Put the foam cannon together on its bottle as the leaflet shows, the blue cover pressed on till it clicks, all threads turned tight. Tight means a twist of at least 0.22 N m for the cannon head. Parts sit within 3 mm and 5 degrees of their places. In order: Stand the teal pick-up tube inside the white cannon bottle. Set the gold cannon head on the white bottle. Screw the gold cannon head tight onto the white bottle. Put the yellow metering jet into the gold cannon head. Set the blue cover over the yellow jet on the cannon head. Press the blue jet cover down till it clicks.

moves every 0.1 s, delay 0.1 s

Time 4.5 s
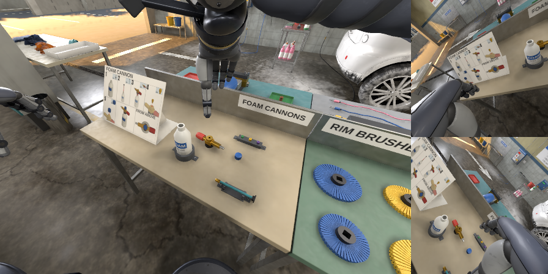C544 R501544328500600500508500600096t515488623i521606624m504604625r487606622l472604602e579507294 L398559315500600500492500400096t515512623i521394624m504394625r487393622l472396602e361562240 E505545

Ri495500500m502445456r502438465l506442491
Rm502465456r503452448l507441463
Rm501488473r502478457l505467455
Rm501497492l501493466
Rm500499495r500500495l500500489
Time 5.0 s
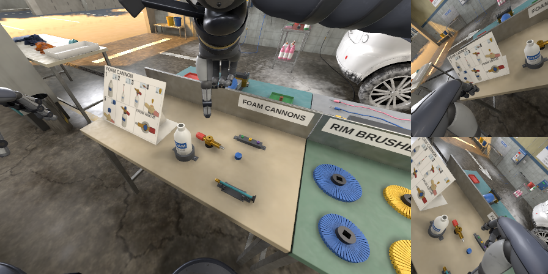C544 R501544328500600500508500600072t515488623i515605624m506545579r490540574l479538574e579507294 L398559315500600500492500400096t515512623i521394624m504394625r487393622l472396602e361562240 E505545

Rr500500498l501500498
Rr500500498l500500498
Rr500500498l500501497
Rr500500498l500500498
hold
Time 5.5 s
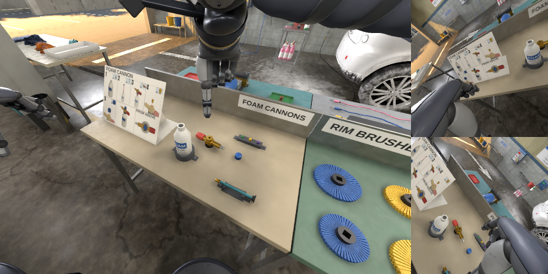C544 R501544328500600500508500600072t515488623i515605624m506544574r490540568l478539560e579507294 L398559315500600500492500400096t515512623i521394624m504394625r487393622l472396602e361562240 E505545

Rr500501499
hold
Rt500502501i500494502 Lt500498501i500502501m500502500r500503500l500502501
R502506500500501500500t500510502i500484502 L501503501500500498500t500496501i500505501m500505500r500505500l500503502
R505514501500502500500t500512501i500484501 L503507501501499495500t500496501r500505500
R509526502500503499500t500513501i500489500 L506513503501498490500t500495501i500502501m500501500r500503500l500502501
R513537502500504499500i500491499 L508518504502497486500t500498500i500501500m500502500
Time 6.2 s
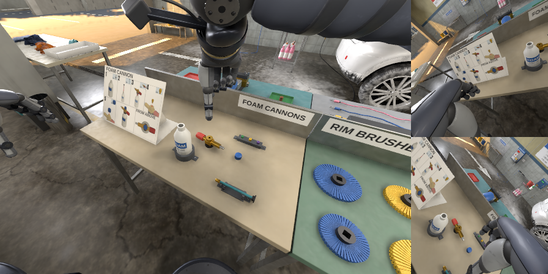C544 R502548328500600500510500599055t515497624i515589626m506544574r490540566l479539560e580508295 L399561315506600501493501400094t515508624i521399625m504398625r488398622l472398604e361563239 E505545

R516544502499505499500i500488500 L509522506502496484500
R517546501499506499500t500503498i500489500e510517506 L511523507502496483500
R518547500500507499500t500507499i500495500e509516505 L512524507502497483500
R519547499500507499500t500510500i500497500e509519506 L513525507503497483500
R520547497499507499500t500511500e509520506 L514525508503496482500
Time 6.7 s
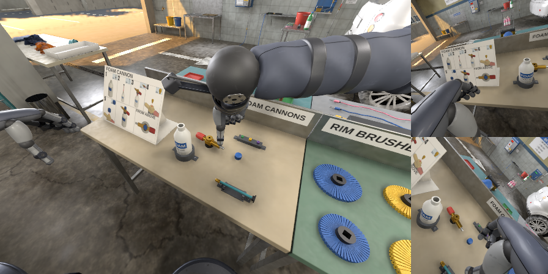C544 R512573329502600499521500598037t515508624i515577625m506544574r490540566l479539560e585517298 L406573319536593505500506400092t515506624i521400625m504400625r488399622l472399604e363574231 E505545

R521547495499507498500t500503500i500494500l500500499 L514524510502496482500
R522546493500507498500i500499500 L515523511502496482500
R522544490500507499500t500501500i500498500 L517524511503496482500
R524541485500507498500t500513498i501490498m500500498r500500498l501500499 L518524512503496483500e506511490
R526539481499507498500t500505500i500501500m501500500r500499500l500500501 L519523513502496483500
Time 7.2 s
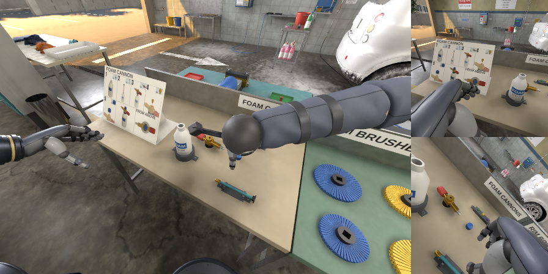C544 R524599324505600498534500594029t515514624i515574625m506544574r490540566l478539559e591529301 L416586325565575513510509401092t515506624i521400625m504400625r488399622l472399604e368583223 E505545

R528536478499508498500m500500501r500499500l500500501e511517499 L520523515502496482500
R529533475499508498500i499507501m500500501r500500501e511516498 L522523517503496482500
R526532475500507499500e511518498 L523522518503496483500
R523531477500506499500 L525522519502496483500
R516526485499504499500 L527522522502496482500
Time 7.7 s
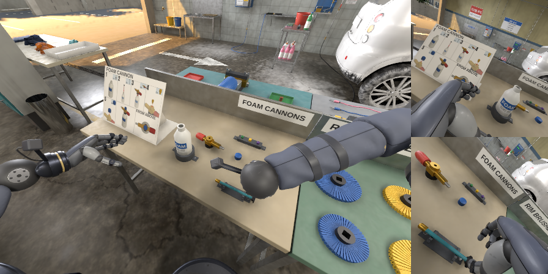C544 R539619312507600497547500588026t515519624i515575626m506544574r490540566l478539560e597540301 L429598335585549521520508402092t515506624i521400625m504400625r488399622l472399604e370589224 E505545

R508521493499502499500 L529521524502496482500
R503513498 L530521526502496483500
L532521527503496483500
L534519528503496483500
L535516528502496484500
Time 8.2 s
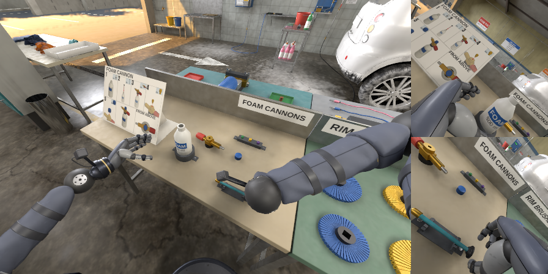C544 R542626309508600496549500587026t515519624i515575626m506544574r490540566l478539560e599547301 L448610350595513529529503404092t515506624i521400625m504400625r488399622l472399604e384611238 E505545

L528513523501497488500
L519509516501498493500
L509505508501499496500
L503501502
L500500500
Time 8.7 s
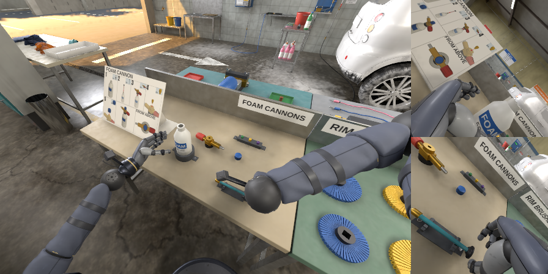C544 R542626309508600495549500587026t515519624i515575626m506544574r490540566l478539560e598547301 L457613358595499532532500405092t515506624i521400625m504400625r488399622l472399604e398623243 E505545

hold
hold
R500506499
R501513498500501500500
R501516499
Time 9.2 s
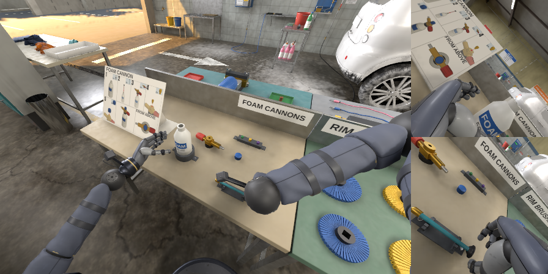C544 R542629308508600495550500587026t515519624i515575626m506544574r490540566l478539560e598549301 L457613358595500532532500405092t515506624i521400625m504400625r488399622l472399604e398623243 E505545

R501515499t500504500i500497500
R501510499t500506500i500495500
Rt500506500i500494500
R500501500t500505500i500494500
Rt500504500i500494500
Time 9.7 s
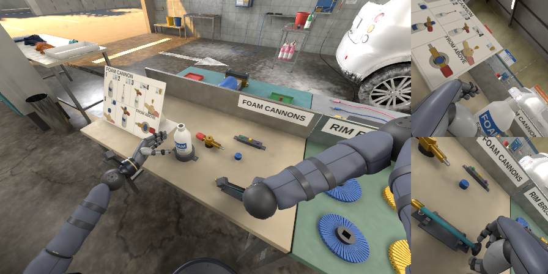C544 R542633308508600495550500587017t515524625i515570626m506543574r490540566l478539560e598553301 L457613358595500532532500405092t515506624i521400625m504400625r488399622l472399604e397623243 E505545

Rt500504500i500494500
Rt500502500i500496500
Rt500505498i500494498r500500499l501500499
Rt501511497i502489497m500500497r500500497l501500497
Rt501517495i502484495
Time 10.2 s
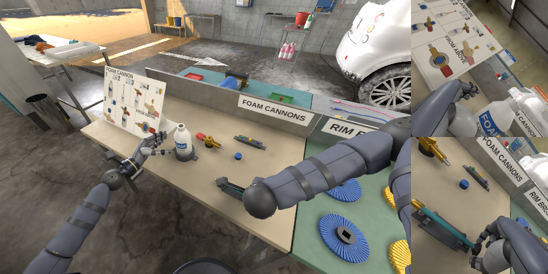C544 R542633308508600495550500587013t515526624i515566626m506543574r490540566l479539559e598553301 L457613358595500532532500405092t515506624i521400625m504400625r488399622l472399604e398623243 E505545

Rm500500497r500500497l501500497
Rt501514497i502486496m500500497r500500497l501501497
R499494500t501511497i502489497m500500497r500500497e498492501
R498486501t501509498i502491498m500500497r500500497l500500498
R496475502t501508498i501493498m500500497r500500497l500500498
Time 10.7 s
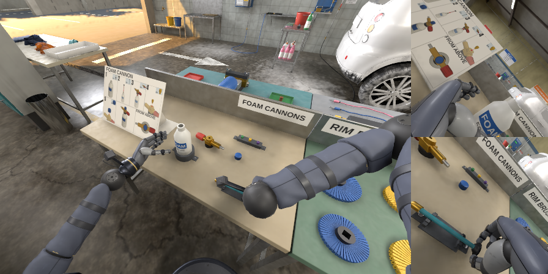C544 R542631308508600495550500586012t515527624i515566625m506544569r490540561l479540555e597551302 L457613358595500532532500405092t515506624i521400625m504400625r488399622l472399604e397623243 E505545

R494465503t500507499m500500497l500500498
R491459505t500506499i500494499m500500497r500501498
R488456507i500494499m500501498l500501499e495471498
R485455508500500500500t501506499i501495499m500501500r500502500l500501500e490463497
R484454509t501505499i501495499m500500501l500501501e487456494
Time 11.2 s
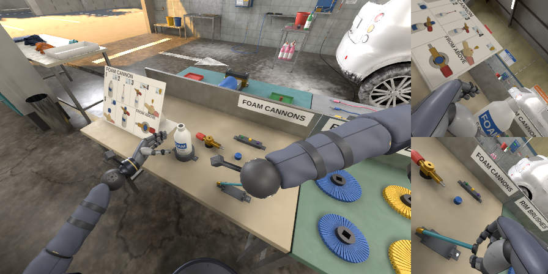C544 R537611311508600496550500586013t515527624i515566626m507544565r490541558l479540552e597539300 L457613358595500532532500405092t515506624i521400625m504400625r488399622l472399604e397623243 E505545

R486455508m500500502e490462492
R488458506r499500501e494471492
R492467504e496475491
R496477503m500500501l500499501e496476489
R498488502r500500501e497484492
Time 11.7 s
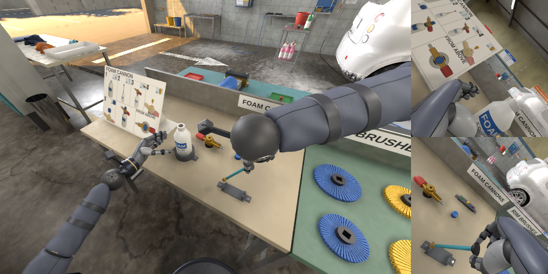C544 R531588314508600496550500586014t515527624i515566626m507544567r490541559l478541554e591517295 L457613358595500532532500405092t515506624i521400625m504400625r488399622l472399604e397622243 E505545

R499496501
hold
hold
hold
R496497503501497499500
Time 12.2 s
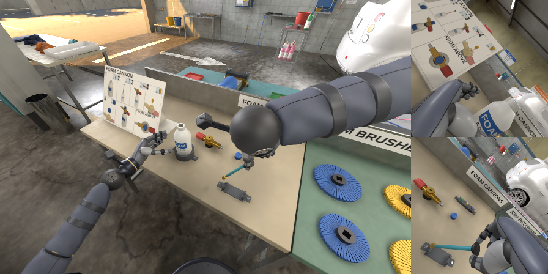C544 R530587315508600496550500586014t515527624i515566626m507544567r490541560l478540554e591515294 L457613358595500532532500405092t515506624i521400625m504400625r488399622l472399604e397622243 E505545

R490493507501494497500t501509498i501491498m500500501
R483489513501490496500t501514496i502486496m500500499r500500499l501501499
R478486518501486494500t501516495i502484495m500500498r500501498l501501498
R476484520502483493500t501517496i502483495m500500497r500501497
R475483520502483493500m500500497l500501498
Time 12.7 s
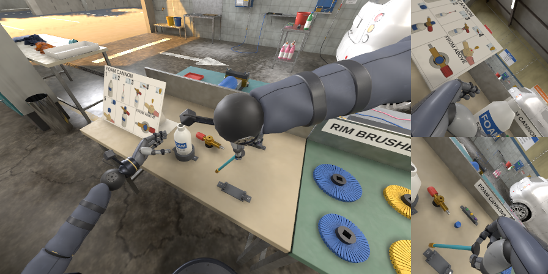C544 R523581321516599499533495594012t515528624i515566626m507544566r490542559l479541553e585513296 L457613358595500532532500405092t515506624i521400625m504400625r488399622l472399604e397622243 E505545

R475482520502483493500m500501498r500501498
R474482520502482493500m500501498e482491501
R474483520502482493500e483492500
R475483521503483493500e484494501
R475482521502483494500e485496501
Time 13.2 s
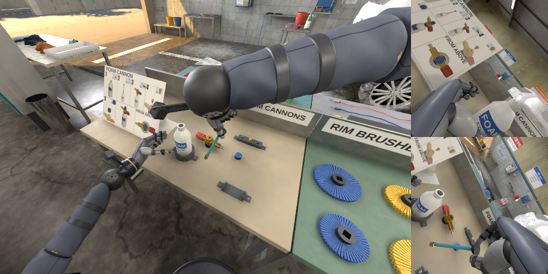C544 R509572333529595510499490599013t515528625i515566626m507545563r490543557l478542551e575509297 L457613358595500532532500405092t515506624i521400625m504400625r488399622l472399604e397622243 E505545

R475483520502483494500
R475483520502482493500
R475483520502482493500
R475483520502483493500
R475483520503483493500
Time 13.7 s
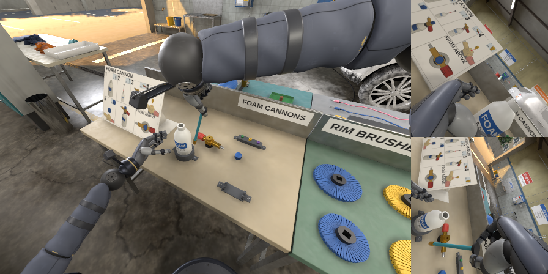C544 R495562345536590524465489593013t515528625i515566626m507545563r490543557l478542551e567508298 L457613358595500532532500405092t515506624i521400625m504400625r488399622l472399604e397622243 E505545

R475483520503482493500
R476483520502482493500e486500501
R476483520502483493500e485500501
R476484520502483493500e485502502
R478489518502484494500e486506504
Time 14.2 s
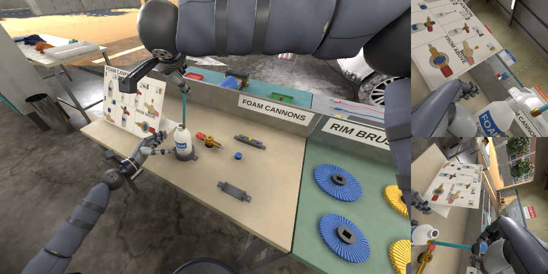C544 R481552357538584539435493576013t515528625i515566626m507545563r490543557l478542551e558508299 L457613358595500532532500405092t515506624i521400625m504400625r488399622l472399604e397622243 E505545

R482494516502486495500e490512507
R489503510501491497500e496517510
R496511504e500518511
R500509500e502512507
hold
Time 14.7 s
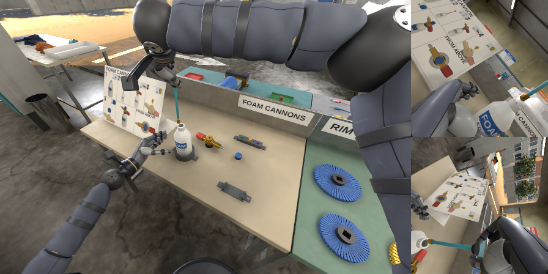C544 R474553363536581547423497564013t515528625i515566626m507545563r490543557l478542551e553515304 L457613358595500532532500405092t515506624i521400625m504400625r488399622l472399604e397622243 E505545

hold
hold
hold
hold
R503501501
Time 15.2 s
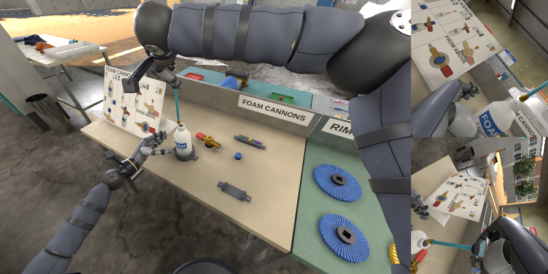C544 R474553363536581547423497564013t515528625i515566626m507545563r490543557l478542551e553516304 L457613358595500532532500405092t515506624i521400625m504400625r488399622l472399604e397622243 E505545

R505503502
R504508501
R501513500
R499520500500500499500
R498527499
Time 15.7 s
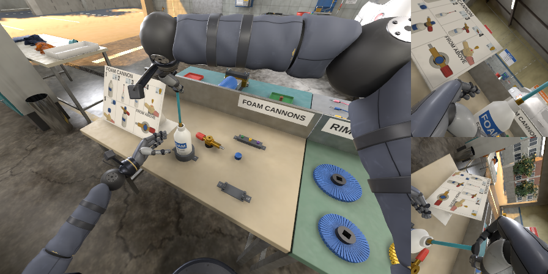C544 R475557364536581547423497564013t515528625i515566626m507545563r490543557l478542551e555518305 L457613358595500532532500405092t515506624i521400625m504400625r488399622l472399604e397622243 E505545

R498537499501500498500
R498544499e498529511
R498547499501500498500e499543514
R498545499501500498500e498553514
R499540499e500550510
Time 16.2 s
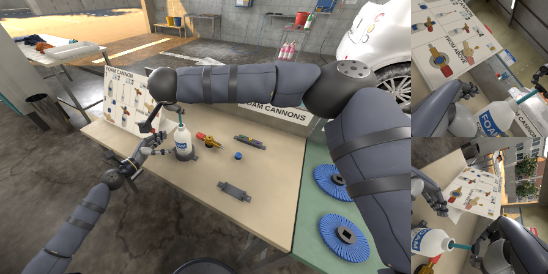C544 R474580364539579548423499564013t515528625i515566626m507545563r490543557l478542551e554531310 L457613358595500532532500405092t515506624i521400625m504400625r488399622l472399604e397622243 E505545

R500533499e502537505
R500523499e501522502
R500515499e500514501
R500507500e499510501
hold
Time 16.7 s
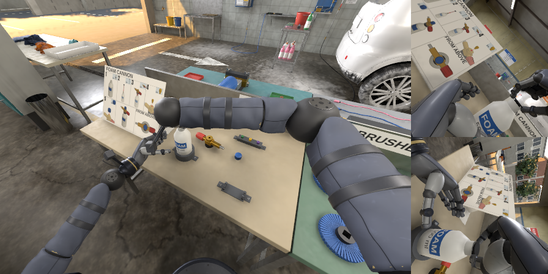C544 R474594363539578548423499564013t515528625i515565626m507545563r490543557l478542551e554550313 L457613358595500532532500405092t515506624i521400625m504400625r488399622l472399604e397622243 E505545

hold
hold
Rt501516495i502488497r500500499l500500499
Rt500511497i502492498m500499503
Rt500494502i501507502m499498524r500500501l501500500
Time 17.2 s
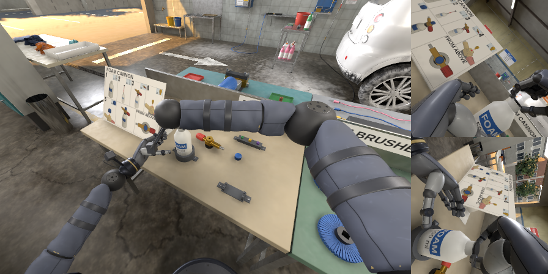C544 R474595363539578548423499564012t515528624i515566626m507545563r490543556l478542551e554552313 L457614358595500532532500405092t515506624i521400625m504400625r488399622l472399604e398623243 E505545

Rt500479502i503525502m498521553r500500503l501499502
Rt499465500i506535499m498553557r500497505l501498505
Rt501469498i505524498m498556537r500498505l501497505
Rt501480497i506517496m502538511r500499503l500499506
Rt501490497m502518500r500500502
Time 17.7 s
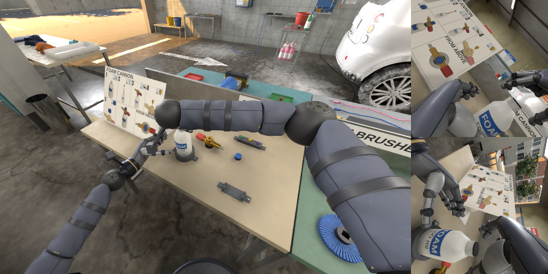C544 R474595363539578548423499564086t515495625i521599626m504593626r490540561l479539556e554552313 L457614358595500532532500405092t515506624i521400625m504400625r488399622l472399604e398623243 E505545

Ri502505499m502510500r500500502
Ri501502500
Rm500503500r500500502l500500501
Rr500500502
Rr500500502
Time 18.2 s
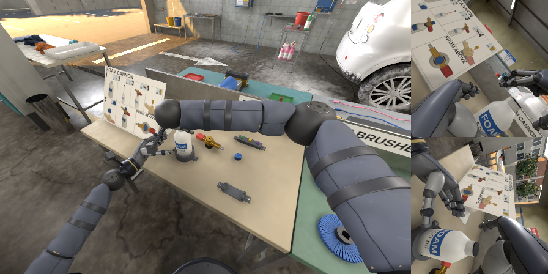C544 R474595363539578548423499564096t515488623i524605625m506606626r490540564l478539559e554552313 L457614358595500532532500405092t515506624i521400625m504400625r488399622l472399604e398623243 E505545

hold
hold
hold
hold
hold
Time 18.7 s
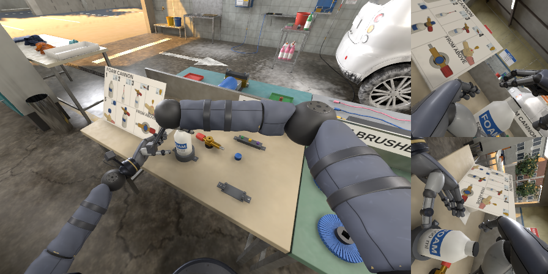C544 R474595363539578548423499564096t515488623i524604625m506606626r490540566l478539560e554552313 L457614358595500532532500405092t515506624i521400625m504400625r488399622l472399604e398623243 E505545

hold
hold
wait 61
R500492500
R501484501500501500500t500510502i500496501m500496500
R504482505500506503500t500518502i500488501m500488500
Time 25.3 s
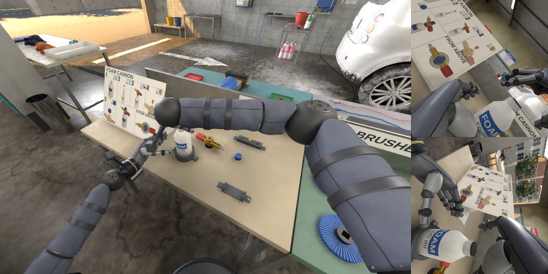C544 R474592364539578548423499564096t515488623i524604625m506606626r490540566l478539560e554551313 L457614358595500532532500405092t515506624i521400625m504400625r488399622l472399604e398623243 E505545

R507486510499511506500
R510493514499514507500t500512500m500489500
R511499515499516507500t499511500i500494499m500489500
R511503515499516508500t499512500i500491500m500488500
R511505514499516508500t500507500i500490500m500488500
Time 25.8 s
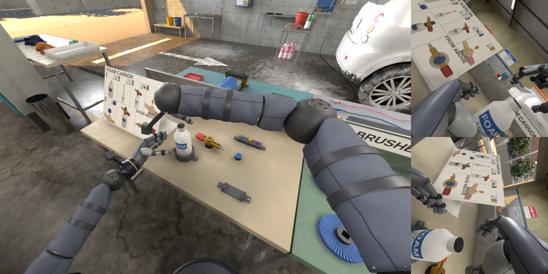C544 R479588370540584537441492580064t515510625i524589626m506588626r490540566l478539560e553550313 L457614358595500532532500405092t515506624i521400625m504400625r488399622l472399604e398623243 E505545

R511506513499516508500i500490500m500494500
R511506513500515508500t500502500i500497500m500495500e498504500
R511507511499515507500i500495500m500496500
R511508510499516507500t500505499i500497499m500495499
R511510508499516508500t500501500m500498500
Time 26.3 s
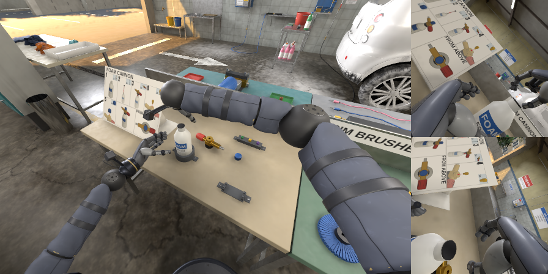C544 R485592376536590524470487594046t515517625i524578626m506577626r490540566l478539560e551554313 L457614358595500532532500405092t515506624i521400625m504400625r488399622l472399604e398623243 E505545

R511511507499516508500i500499500
R512512506499516508500
R512512504500515508500
R513513503499515507500e501506500
R513514503499516507500e500503500
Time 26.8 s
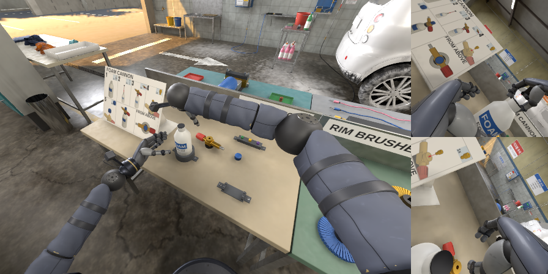C544 R491599379527596513501486599044t515517625i524576626m506576626r490540566l478539560e551559313 L457614358595500532532500405092t515506624i521400625m504400625r488399622l472399604e398623243 E505545

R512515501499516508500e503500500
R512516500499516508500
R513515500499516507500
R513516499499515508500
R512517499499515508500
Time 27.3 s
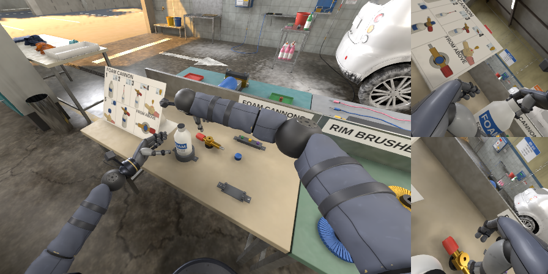C544 R497608379515599504533491594044t515517625i524576626m506576626r490540566l478539560e552562313 L457614358595500532532500405092t515506624i521400625m504400625r488399622l472399604e398623243 E505545

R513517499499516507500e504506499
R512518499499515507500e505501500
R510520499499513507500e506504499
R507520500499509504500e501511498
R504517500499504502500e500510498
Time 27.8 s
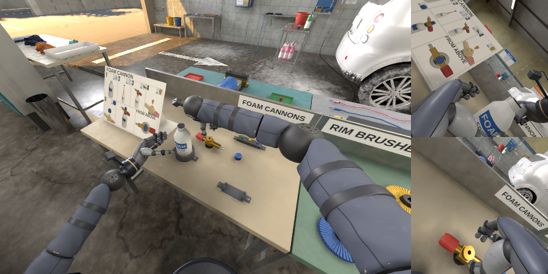C544 R503619379501600500559499581044t515517625i524576626m506576626r490540566l478539560e555568312 L457614358595500532532500405092t515506624i521400625m504400625r488399622l472399604e398623243 E505545

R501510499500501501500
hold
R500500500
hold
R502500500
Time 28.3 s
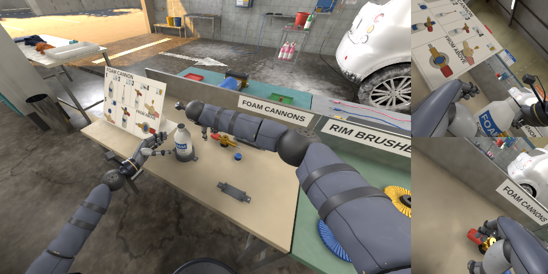C544 R504622379500600500560500580044t515517625i524576626m506576626r490540566l478539560e555569312 L457614358595500532532500405092t515506624i521400625m504400625r488399622l472399604e398623243 E505545

R509500501
R519500502
R529499503500499500500
R536500503500498500500
R532505503
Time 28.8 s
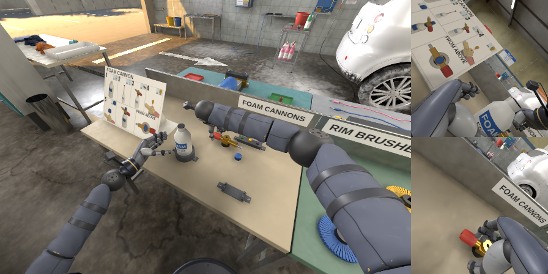C544 R513622380500600500559499581044t515517625i524576626m506576626r490540566l478539560e562570311 L457614358595500532532500405092t515506624i521400625m504400625r488399622l472399604e398623243 E505545

R524510502e520502496
R512514501
R503516500
R500516500
R500515500t500505500i500495500m500495500
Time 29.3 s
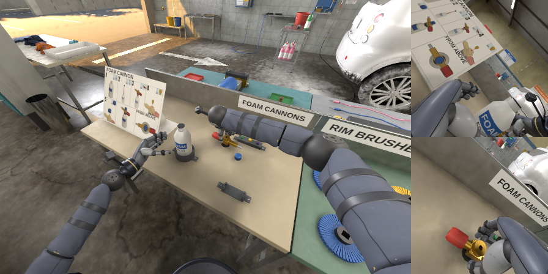C544 R522628380500600500558500581044t515517625i524576626m506576626r490540566l478539560e571572310 L457614358595500532532500405092t515506624i521400625m504400625r488399622l472399604e398623243 E505545

R500509500i500494500m500499500
R500504499t500505500i500497500
Rt500505500i500501500
Rt500505500
R500500500t500505500
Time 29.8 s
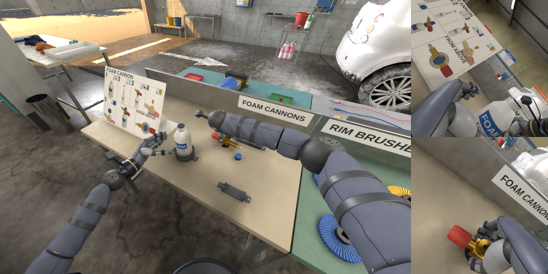C544 R522632380500600500558500581036t515524625i524574626m506575626r490540566l478539560e570574309 L457614358595500532532500405092t515506624i521400625m504400625r488399622l472399604e398623243 E505545

Rt500505500
Rt500501500i500498500m500499500
Rt501507498i500495499m500496499l501500499
Rt502517495i499490498m500491497r500500497l501500498
Rt503526491i498486497m500487496l501500497
R500498500t503527490i498486497m500487496r500500497 L501500500
R500490500500499500500t503527490i499485496r500500497l500500498 L507500502
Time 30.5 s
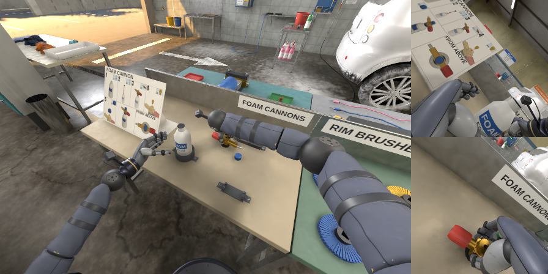C544 R522632380500600500558500581028t515529624i523572625m506572625r490540563l479540557e570574309 L457614358595500532532500405092t515506624i521400625m504400625r488399622l472399604e398623243 E505545

R499480501i499485496r500500497l500500498 L514500505
R492468503500495500500m499487496l500500498 L519499507
R484458505500490500500r500500497l501501498e497477505 L522500507e502500515
R476457507500486500500e492475506 L523500508e509504514
R471462508500483500500r500501497l500501498e488478505 L523501508
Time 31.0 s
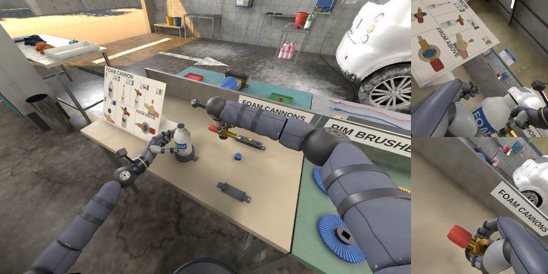C544 R517617382500600500549500587028t515529624i524572625m506572625r490540559l479540554e570568310 L467614361595500532532500405092t515506624i521400625m504400625r488399622l472399604e399623248 E505545

R469465508500482501500 L520501507499500501500
R470465508500482501500 L516501505
R471467505500481500500r499501499l500501498 L509499503
R472470502501481500500 Lt500495500i500504500m500504500r500504500l500499500
R473473498501481501500 Lt500494500i500505500m500505500r500505500
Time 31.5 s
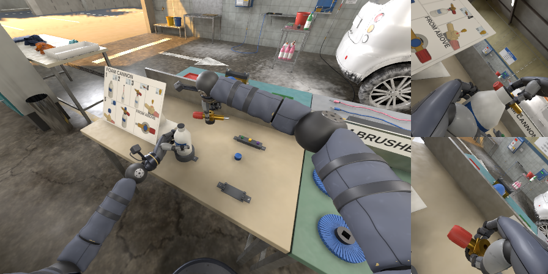C544 R501599386500600500516500599028t515529624i524572625m506572625r490541557l478541552e562558313 L475614364595501532532500405091t515506624i521400625m504400625r488399622l472399604e408628252 E505545

R474475494500481501500r500501499 Lt500494500i500505500m500505500r500505500l500501501
R477478489500482500500 Lt500494500i500505500m500505500r500505500l501504502
R478481485500482500500 Lt499494500i500505500m500505500r500505500l500504502
R479484480500481500500e504494499 Lt499494500i500505500m500505500r500505500
R481486477500481501500e506493500 Lt500494500i500505500m500505500r500505500l500504502
